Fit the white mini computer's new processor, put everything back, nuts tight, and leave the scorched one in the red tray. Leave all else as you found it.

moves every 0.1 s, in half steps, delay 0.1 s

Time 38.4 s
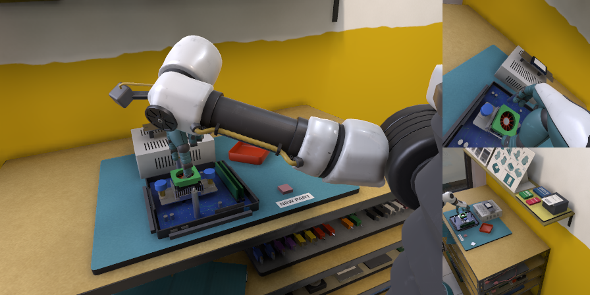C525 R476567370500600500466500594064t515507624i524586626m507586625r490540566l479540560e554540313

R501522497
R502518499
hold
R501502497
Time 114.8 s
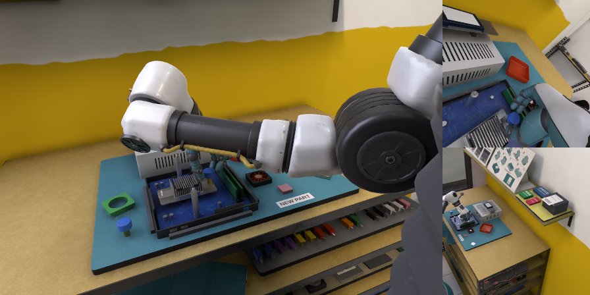C525 R488575375500600501570500572029t515525624i524569625m507569625r490540566l479539559e541535319

hold
hold
hold
hold
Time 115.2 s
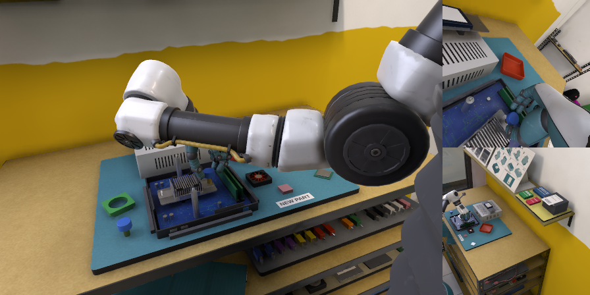C525 R488575375500600500574500567029t515525624i524569625m507569625r490540566l479539559e540534319

Rt500505500i500495500m500495500
hold
Rt500505500i500495500m500495500
Rt500499500i500495500m500495500
Ri500495500m500495500
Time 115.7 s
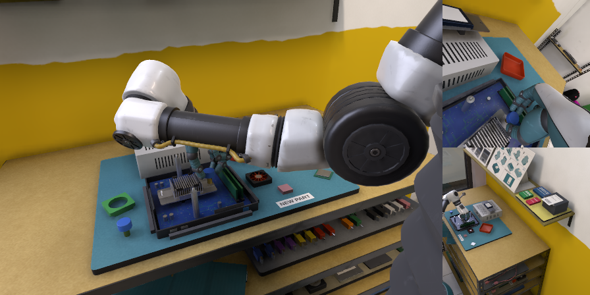C525 R488575375500600500574500567021t515528625i524564625m507564625r490540566l479539559e539534319

Rt500502500i500499500m500499500
Rt500509498i499499499m500498498r500500499
Rt501515496i499497498m499496497r500500497l500500497
Rt501517495i499494498m499494497
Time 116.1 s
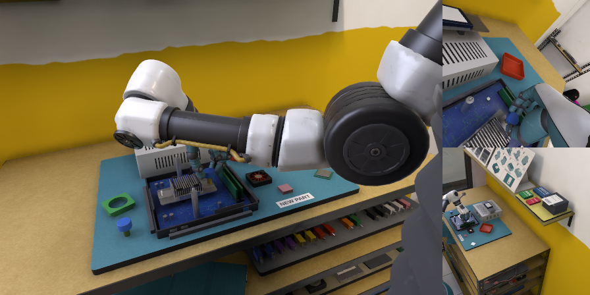C525 R488575375500600500574500567020t515527625i524562625m507562626r490540566l479539559e539534319

Rt501515496r500500497
R502496499500476500500m500493498r500500497l501501498
R502498499500434500500l501501498
R501498497501400502500r500500497l501501498
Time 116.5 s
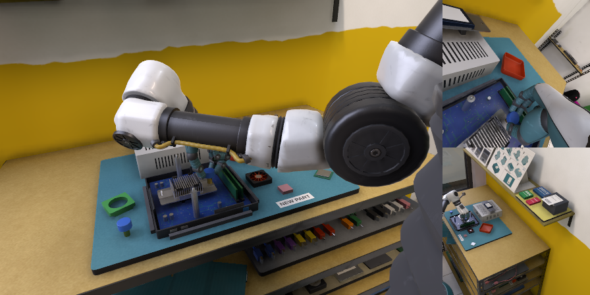C525 R488575375500600499571500570017t515529624i524562625m506562625r490540562l479540556e540535319

R501496497501386502500l500500498
R502496499501382502500i499494498r500501497l500500498
R500498500500382500500
R499498498501384502500t499514496r500501498l500501498
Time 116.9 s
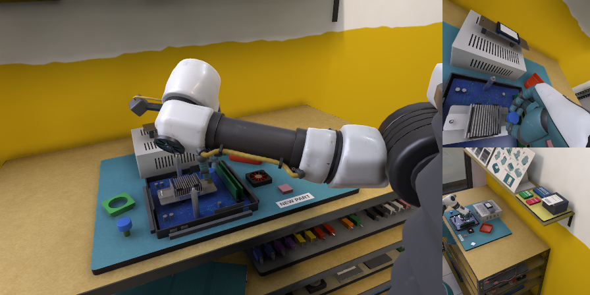C525 R488575374500600499506501600017t516529624i524562625m506562625r490540559l479540553e558541315

R499496498501384502500
R499496498501384502500
R499498498500382500500m500494497r499501499l500501499
R499498498500384500500
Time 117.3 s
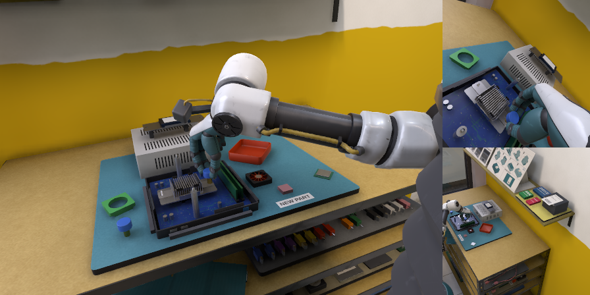C525 R488575375501600500433500574017t516529624i524562625m506561625r490541557l478541551e577540326

R499496498498388501500
R499496498498394501500
R499498498498396501500
R499498498497398499500
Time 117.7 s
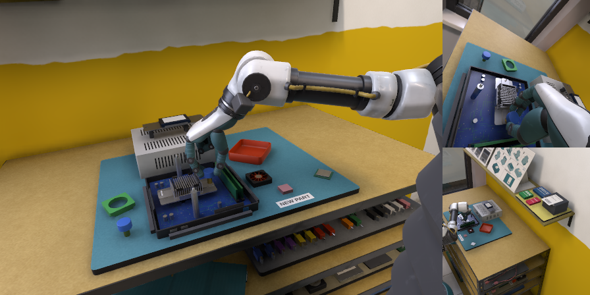C525 R488575374501600501400501507017t516530624i524562625m506562625r490542556l478542551e587530348

R499496498497398499500
R499496498497398499500
R499496498497394499500
R501498497497388499500
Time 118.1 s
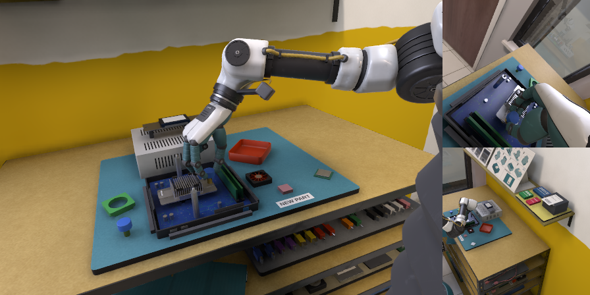C525 R488575374501600501419501441017t516530624i524562625m506562625r490542556l478542551e578523358

R501496497499384498500
R501496497499384498500
R501496497499414498500
R501496497497456499500
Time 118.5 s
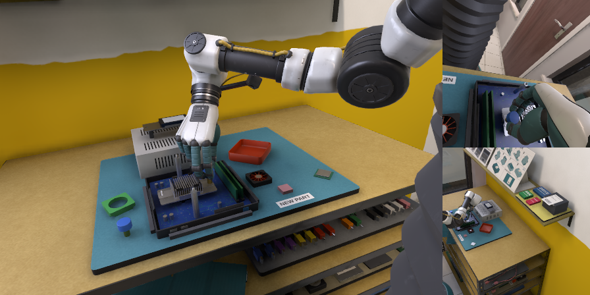C525 R488575374500600501483501402017t516530624i524562625m506562625r490542556l478542551e554523355

R501496497499488498500
Rt498514496m500494498r500501500
hold
Rt499509498i499496499m500496499
